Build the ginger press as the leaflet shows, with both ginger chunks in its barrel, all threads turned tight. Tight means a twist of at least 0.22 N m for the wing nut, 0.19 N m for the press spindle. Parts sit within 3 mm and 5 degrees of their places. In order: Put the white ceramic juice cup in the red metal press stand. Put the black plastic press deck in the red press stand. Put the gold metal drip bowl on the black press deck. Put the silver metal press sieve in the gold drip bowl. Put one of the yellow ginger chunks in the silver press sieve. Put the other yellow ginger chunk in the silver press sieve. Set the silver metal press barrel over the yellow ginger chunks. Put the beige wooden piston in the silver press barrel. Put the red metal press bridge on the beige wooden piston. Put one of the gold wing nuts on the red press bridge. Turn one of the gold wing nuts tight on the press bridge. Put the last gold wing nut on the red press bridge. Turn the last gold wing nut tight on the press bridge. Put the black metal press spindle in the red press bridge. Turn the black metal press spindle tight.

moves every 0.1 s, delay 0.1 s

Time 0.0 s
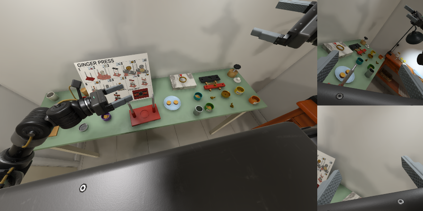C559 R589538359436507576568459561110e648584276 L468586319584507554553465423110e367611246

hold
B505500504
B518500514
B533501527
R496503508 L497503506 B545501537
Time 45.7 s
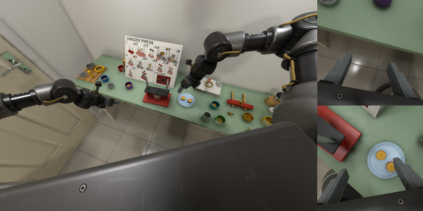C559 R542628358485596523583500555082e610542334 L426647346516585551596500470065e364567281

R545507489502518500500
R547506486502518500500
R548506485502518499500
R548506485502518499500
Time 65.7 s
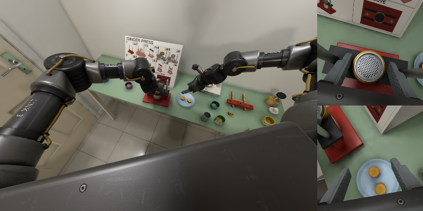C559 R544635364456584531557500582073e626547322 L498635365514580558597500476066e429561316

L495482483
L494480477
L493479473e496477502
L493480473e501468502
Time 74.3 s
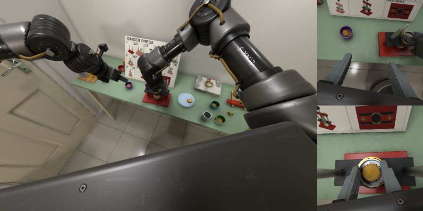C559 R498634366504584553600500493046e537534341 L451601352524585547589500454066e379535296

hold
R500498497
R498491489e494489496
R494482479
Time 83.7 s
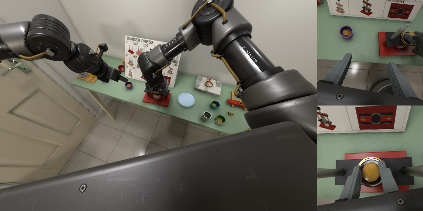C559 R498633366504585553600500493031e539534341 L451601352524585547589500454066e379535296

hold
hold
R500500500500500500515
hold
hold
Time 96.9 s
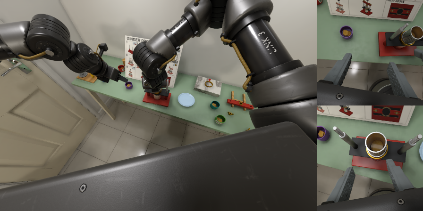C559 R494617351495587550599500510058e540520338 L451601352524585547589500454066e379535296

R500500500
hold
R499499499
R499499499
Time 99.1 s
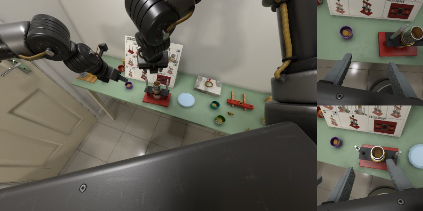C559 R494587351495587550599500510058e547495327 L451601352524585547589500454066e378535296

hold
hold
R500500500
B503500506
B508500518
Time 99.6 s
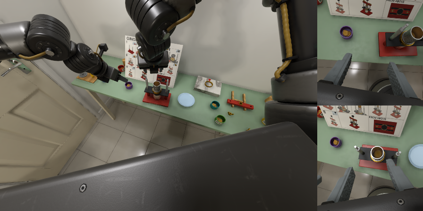C559 R494587351495587550599500510058e548495327 L451601352524585547589500454066e379535296

B513500531
R497501502 L497501501 B518501543
R496501501 B522501554
L497501500 B526501561
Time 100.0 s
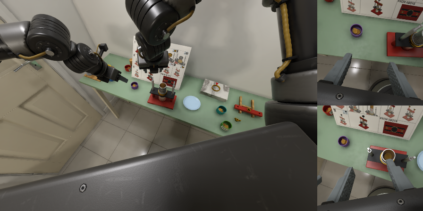C559 R494587351495587550599500511058e547495327 L451601352524585547589500454066e378535296

B529502569
B532502576
B532502576
L499500500 B533502577
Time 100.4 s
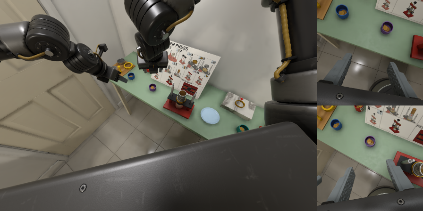C559 R493587351495587550599500511058e547495327 L451601352524585547589500454066e378535296

B532502575
B531502572
B528502565
B524502558
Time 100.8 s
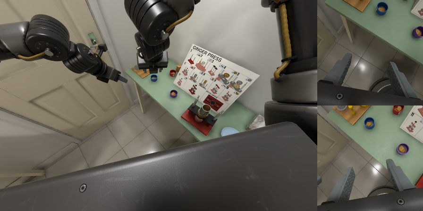C559 R494587351495587549599500510058e547495327 L451601351524585547589500454066e378535296

B520501547
B516501536
L502499499 B511501524
L503499499 B505501513
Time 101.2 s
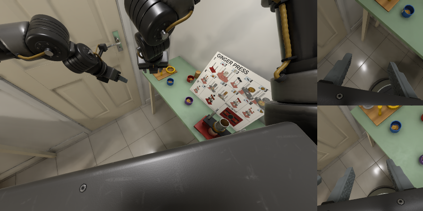C559 R494587351495587549599500510058e548495327 L451601352525585547589500454066e379535296

R503499499 L503499499 B501501500
B500501489
B500501479
B500501470
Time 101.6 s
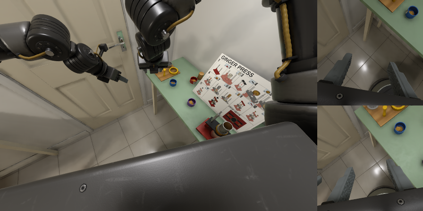C559 R494587351495587550599500510058e548495327 L451601352524585547589500454066e379535296

L501501502 B500501462
B500501454
R502500500 B500501446
L502499499 B500501439
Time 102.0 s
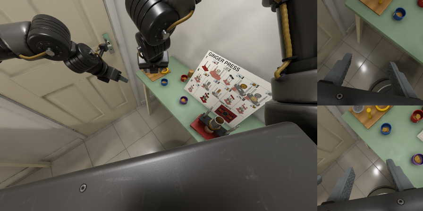C559 R494587351495587550599500510058e548495327 L451601352524585547589500454066e379535296

L502499500 B500501433
B500501428
B500501424
R501500499 B500501420
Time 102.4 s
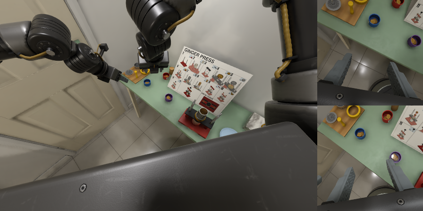C559 R494587351495587550599500510058e548495327 L452601352524585547589500454066e379535296

B501501419
B501501417
L501500500 B500501419
B500501420
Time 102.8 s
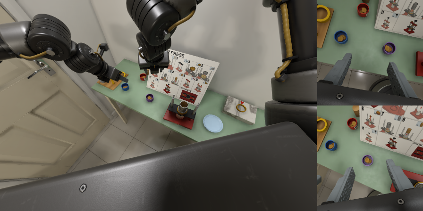C559 R495587351495587550599500511058e548495327 L452601352524585547589500454066e379535296

R500499499 L500499499500501500500 B501501422
B501501426
L500500500500500500500 B501501431
L499500499 B501501436
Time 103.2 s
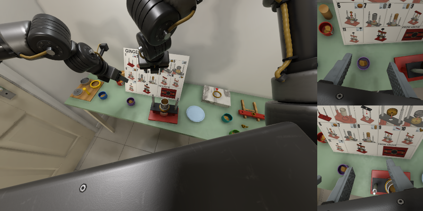C559 R495587351495587550599500511058e548495327 L452601352525585546588500453066e379535296

B501501443
R499499499 B501501451
B501501458
B500501466
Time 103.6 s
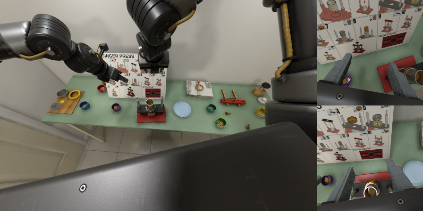C559 R494587351495587549599500511058e548495327 L451601352524585547589500453066e379535296

R499500500 L499500500 B500501476
L499500499 B501501486
R498500499 L498500499
hold
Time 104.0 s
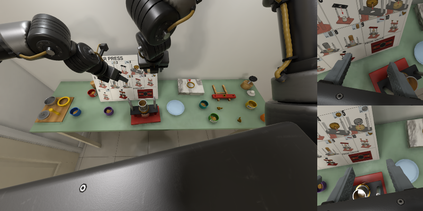C559 R494587351495587550599500511058e548495327 L451601352524585547588500453066e378535296

hold
hold
hold
R521504506500492500500 L481505508500496500488 B500500500
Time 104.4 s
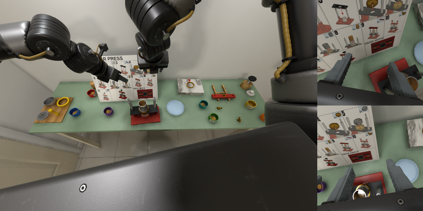C559 R494587351495587550599500510058e548495327 L451601352525585547588500453066e379536296

R541509513501485500500 L461511517500492500500
R551511517501482501500 L454515522499490500500
R551511516501481501500 L456514521500491500500
R551511515501481501500e586527498 L454512519500490501500
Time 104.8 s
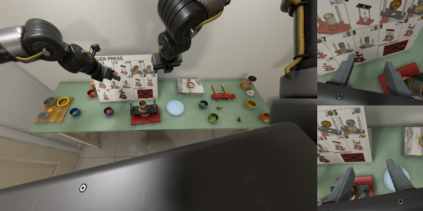C559 R508590355486586549596500528058e569500332 L438605358520585548592500462054e373539292

R550511514501482500500 L451510516500490501500
R549509514501482500500 L450507512500490500500
R546509512501483501500 L449506509500491500500
R529506508501489501500 L449503506500491500500e484499481
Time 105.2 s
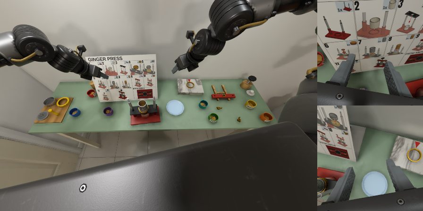C559 R531595363471585543583500556058e612517325 L415610365512586550597500477054e365544284

L447500503500491500500
R499500500 L446498500500492500500
L446500500500492500500
L452503510500492500500
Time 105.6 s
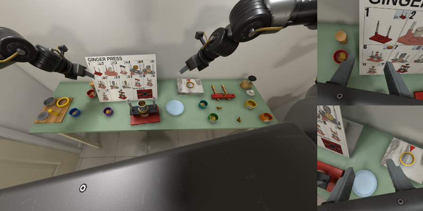C559 R536596364467585542579501561058e616519324 L395610366506586551599500488054e360543278

L461508521500492501500
L473515533500494501500
L486520541500496501500
L495524545500497500500
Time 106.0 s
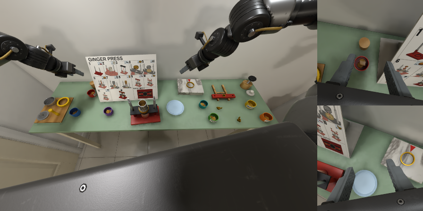C559 R536596364468585542579500561058e616519324 L377613374501586551600500499054e361546280

L500522543
L502513526501499501500
L502504510
hold
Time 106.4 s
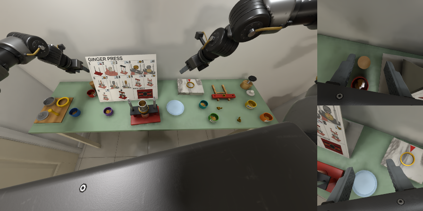C559 R536596364468585542579500561058e616519323 L376622390500586551600500501054e374551293

L501499499
hold
hold
hold
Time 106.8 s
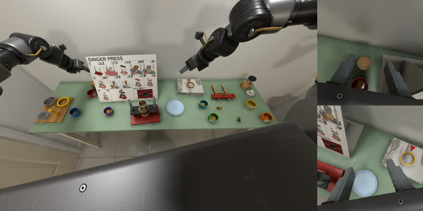C559 R536596364468585542579500561058e617519324 L376622390499586552600500502054e374551294

L501500501
R500499500 L501500501
hold
hold
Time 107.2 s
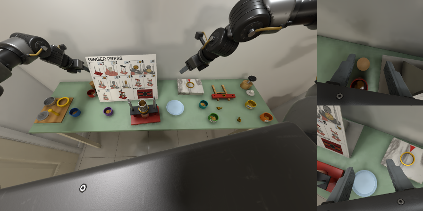C559 R536596364468585542579500561058e616519324 L376622391499586552600500502054e375551295

hold
L498519500
L497539501
L496549501
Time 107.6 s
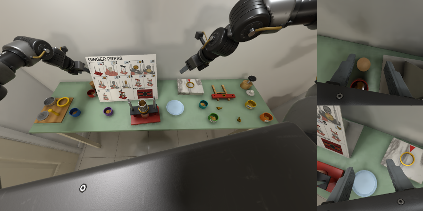C559 R536596364467585542579500561058e616519324 L376628391499586551600500502054e375553295

L496547501
L498543500
L499536499
L499524499
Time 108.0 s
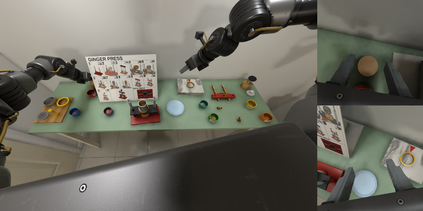C559 R536596364468585542579500561058e617519324 L375647391499586551600500502054e380565297

L500512500
hold
L500501500
hold
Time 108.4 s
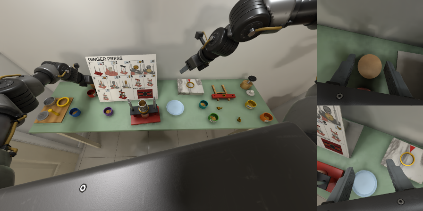C559 R536596364468585542579500561058e616519324 L375652391499586552600500502054e382570298

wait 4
L499499499
hold
hold
hold
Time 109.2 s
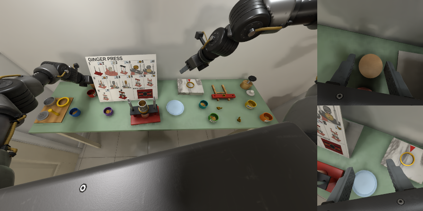C559 R536596364468585542579500561058e616519324 L374652391499586552600500502054e382570297

L500500500500500500475
hold
hold
hold
hold
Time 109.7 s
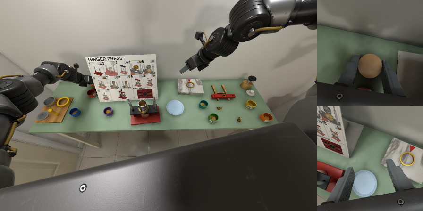C559 R536596364468585542579500561058e616519324 L374652391499586552600500502038e382570297

hold
L500491499
L500476499
L500461496
L500455491
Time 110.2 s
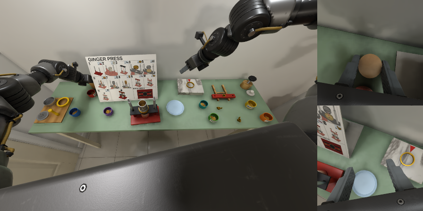C559 R536596364468585542579500561058e616519323 L374645391499586552600500502038e377564295

L499453485
L499451479499501499500
R500500500 L499449475e475466475
L499449473500502499500
